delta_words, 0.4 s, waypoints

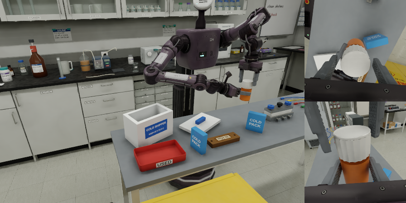R 531 410 1042, 97 23 12, 12 -1 -99, 54. L 535 350 1043, 1 100 0, 54 -1 -84, 74. Base. Camera 629, -1 40 92, 100 3 0

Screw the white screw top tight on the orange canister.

R right 0 close 10 L down 1 away 1 B500500500
